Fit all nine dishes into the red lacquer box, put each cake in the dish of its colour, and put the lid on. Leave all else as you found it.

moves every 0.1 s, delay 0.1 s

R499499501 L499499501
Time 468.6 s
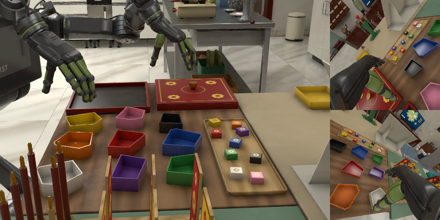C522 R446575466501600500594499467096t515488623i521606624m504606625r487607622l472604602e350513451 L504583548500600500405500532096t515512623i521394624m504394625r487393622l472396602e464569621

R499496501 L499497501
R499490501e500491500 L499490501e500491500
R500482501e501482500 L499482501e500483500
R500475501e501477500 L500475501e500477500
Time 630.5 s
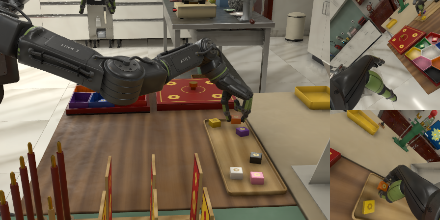C522 R551611522500600501600500493014t515526625i515565626m507544569r490541561l479540555e475568466 L433557648500600501400500503096t515512623i521394624m504394625r487393622l472396602e347551653

R473468523500487500500e502489494
R462479532500483500500
R456489536500481500500
R453495537500479500500
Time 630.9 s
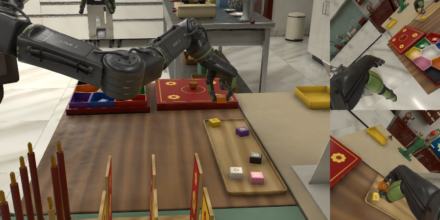C522 R536602535501600500599499516014t515526625i515565626m507544569r490541561l479540555e476566463 L433557648500600501400500503096t515512623i521394624m504394625r487393622l472396602e347551653

R452498536500479501500
R451499535500480501500
R451499534500480501500e501503508
R451499533500480500500e502501510
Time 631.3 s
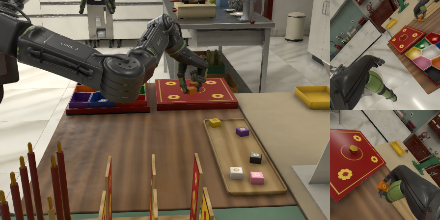C522 R515602550500600500589500545014t515526625i515565626m507544569r490541561l479540555e476568466 L433557648500600501400500503096t515512623i521394624m504394625r487393622l472396602e347551653

R449498532501480500500
R449499531501481501500
R448499529500481501500
R448499528500481500500
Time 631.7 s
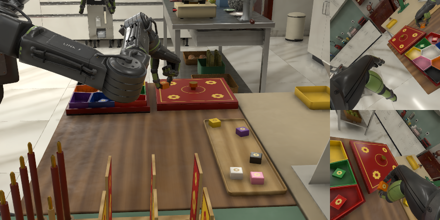C522 R493601564500600500572500569014t515526625i515565626m507544569r490541561l479540555e476570472 L433557648500600501400500503096t515512623i521394624m504394625r487393622l472396602e347551653

R447499527500481500500
R447499526500481501500
R446499525500481501500e500503525
R446498524501481500500
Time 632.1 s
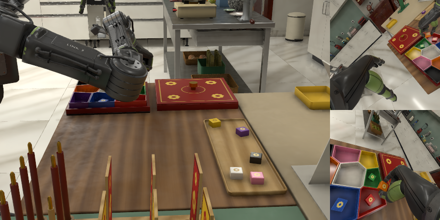C522 R470602576500600500550500587014t515526625i515565626m507544569r490541561l479540555e476573482 L433557648500600501400500503096t515512623i521394624m504394625r487393622l472396602e347551653

R446499522501481500500
R445501521500481500500
R446503519500481500500
R449505517500482501500
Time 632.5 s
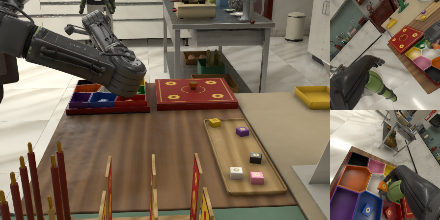C522 R446602585501600500523500597014t515526625i515565626m507544569r490541561l479540555e473575495 L433557648500600501400500503096t515512623i521394624m504394625r487393622l472396602e347551653

R461508512500486501500
R474510507501491501500
R487507502501496500500
R496502500
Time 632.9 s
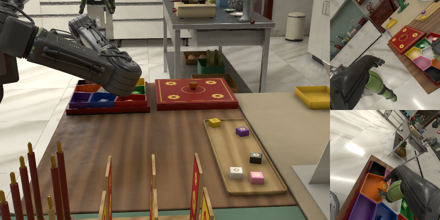C522 R434606589500600500508500600014t515526625i515565626m507544569r490541561l479540555e470578502 L433557648500600500400500503096t515512623i521394624m504394625r487393622l472396602e347551653

hold
hold
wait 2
R501499498
hold
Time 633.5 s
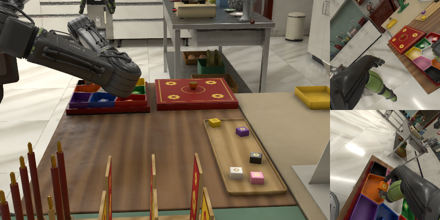C522 R434606589500600500509500600014t515526625i515565626m507544569r490541561l479540555e470578502 L433557648500600500400500503096t515512623i521394624m504394625r487393622l472396602e347551653

R500500498
hold
hold
Rt501506499i500495499m500500499l500500499
R501501500
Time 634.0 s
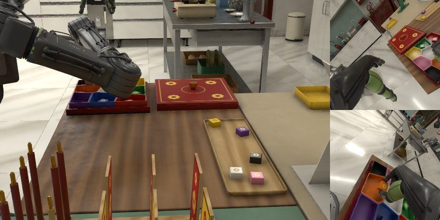C522 R434607589500600500509500600014t515526625i515565626m507544569r490541561l479540555e470578501 L433557648500600500400500503096t515512623i521394624m504394625r487393622l472396602e347551653

R502506502
R502513503
R501518501
R501518499
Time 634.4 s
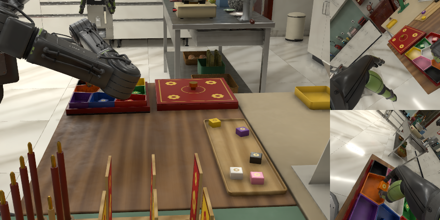C522 R435611590500600500509500600014t515526625i515565626m507544568r490541561l478540555e469581501 L433557648500600501400500503096t515512623i521394624m504394625r487393622l472396602e347551653

R500516499
R500512499
R499508499e500501498
R500504499t500503499i500497499
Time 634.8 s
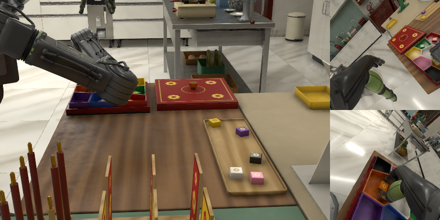C522 R435618590500600500508500600014t515526625i515565626m507544568r490541561l478540555e468583499 L433557648500600501400500503096t515512623i521394624m504394625r487393622l472396602e347551653

Rt499500500i500499500
Rt500498500i500502500
Rt500496500i500504500
Rt501495500i500505500
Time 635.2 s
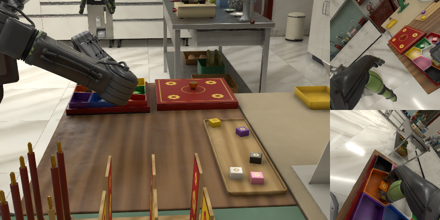C522 R435618590500600500509500600016t515524625i515566626m507544568r490541561l478540555e468583499 L433557648500600501400500503096t515512623i521394624m504394625r487393622l472396602e347551653

Rt500497500i500505500m500500501r500500501l500500501
Rt500501500m500500502r500500502l500499502
Ri500501500l501498503
Rm500500502r500500502l501499503
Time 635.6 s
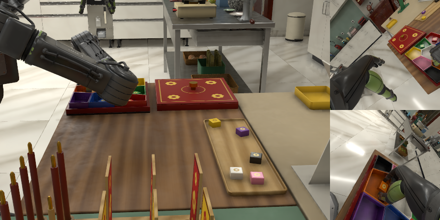C522 R435618590500600500509500600020t515522625i515571626m507544570r490541563l478539557e468583499 L433557648500600500400500503096t515512623i521394624m504394625r487393622l472396602e347551653

Rm500500502r500500502
Rr500500502l500500502
Rm499500502
Rm499500502r500499501
R500493499r500499501
R500481499m500500502
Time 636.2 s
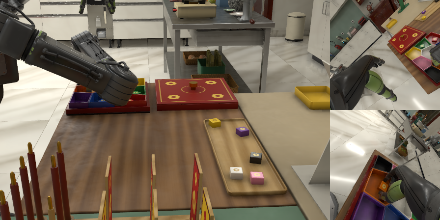C522 R435618590500600500509500600020t515523625i515571626m506544573r490541565l478539559e468582499 L433557648500600501400500503096t515512623i521394624m504394625r487393622l472396602e347551653

R506472496500502500500t500496500i500503500
R517468490500505500500
R532473483500509500500
R545483476500513500500
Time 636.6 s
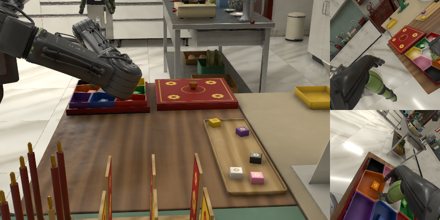C522 R443606587500600500516500599025t515519625i515574626m506544574r490540566l478539559e472577496 L433557649500600500400500503096t515512623i521394624m504394625r487393622l472396602e347551653

R554492471500515500500
R555497469500516501500
R555499469500516500500e504491461
R555500468500516500500e502490464
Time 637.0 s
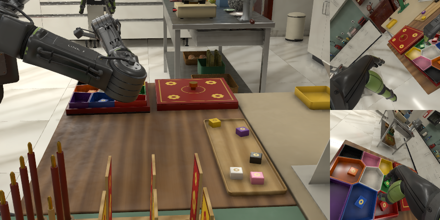C522 R466604574500600500538500592025t515519625i515574626m506544574r490540566l478539559e475573479 L433557648500600501400500503096t515512623i521394624m504394625r487393622l472396602e347551653

R555499468500516500500e500491466
R554500467500516500500e499491469
R554499466500516499500e498492472
R553499465500516499500e497492475
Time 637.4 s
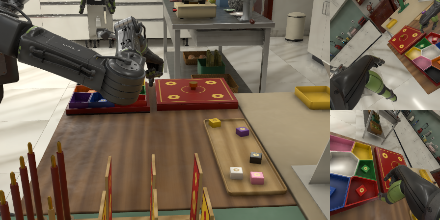C522 R490604561500600501559500580025t515519625i515574626m506544574r490540566l478539559e475570465 L433557648500600501400500503096t515512623i521394624m504394625r487393622l472396602e347551653

R552500464499515500500
R552499464500515500500
R551500463500516500500
R551500463500516499500
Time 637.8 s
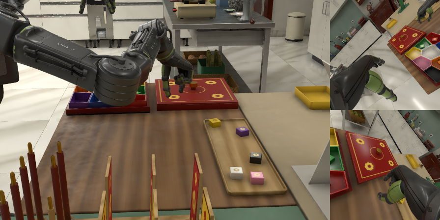C522 R513604545499600501576500564025t515519625i515574626m506544574r490540566l478539559e473566456 L433557648500600501400500503096t515512623i521394624m504394625r487393622l472396602e347551653

R549503463499515499500
R548507463500515500500
R539512468500513500500
R527516477500509499500
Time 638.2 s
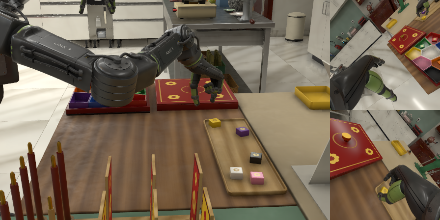C522 R534607530499600501589501547025t515519625i515574626m506544574r490540566l478539559e472566453 L433557648500600501400500503096t515512623i521394624m504394625r487393622l472396602e347551653

R514514488500505499500
R505506496
hold
R499499500
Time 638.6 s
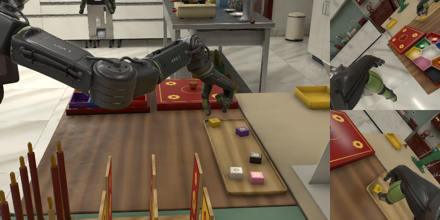C522 R538611527500600501590500543025t515519625i515574626m506544574r490540566l478539559e472567453 L433557648500600501400500503096t515512623i521394624m504394625r487393622l472396602e347551653

hold
hold
hold
R498499500
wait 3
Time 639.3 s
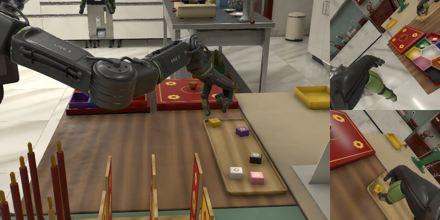C522 R537611527500600501590500543025t515519625i515574626m506544574r490540566l478539559e472567453 L433557648500600501400500503096t515512623i521394624m504394625r487393622l472396602e347551653

R498504499500502500500
R496510497500503499500
R497514498500502499500
R499513499500501500500t500507500i500492500e500502501
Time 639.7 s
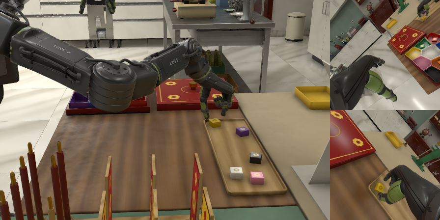C522 R537615526500600500592499540025t515519625i515574626m506544574r490540566l478539559e471569453 L433557648500600501400500503096t515512623i521394624m504394625r487393622l472396602e347551653

R499511500
R499508499i500492499
Rt500505499i500492499
Rt500502500i500493500
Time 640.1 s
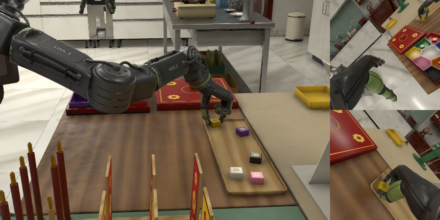C522 R537619526500600500592500540014t515526625i515566626m506544574r490540566l478539559e471569453 L433557648500600501400500503096t515512623i521394624m504394625r487393622l472396602e347551653

R499500500t500503499i500495499m500500499
Rt501504499i501495498m500500497r500500498l501501498
Rr500500497
Rt501504499m500500497l501500497
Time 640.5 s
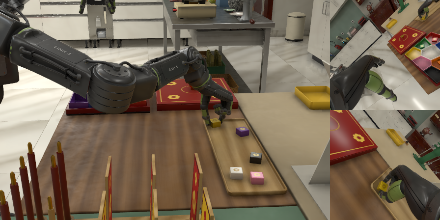C522 R537619526500600500592500540013t515526624i515565625m506544572r490540564l479539558e471569453 L433557648500600501400500503096t515512623i521394624m504394625r487393622l472396602e347551653

Rm500500497r500500497l500500498
hold
R499497500
R499487500
R499475501
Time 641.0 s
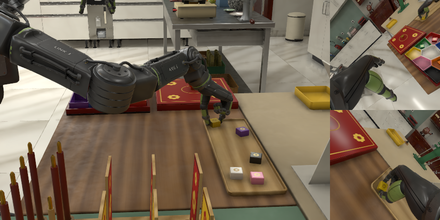C522 R536617527500600500592500540014t515526624i515565625m506544569r490540561l478539556e471569453 L433557648500600501400500503096t515512623i521394624m504394625r487393622l472396602e347551653

R494465507500499499500
R486461518500496499500m500500499r500501499l500501499
R476469532500493500500
R467481543500490500500
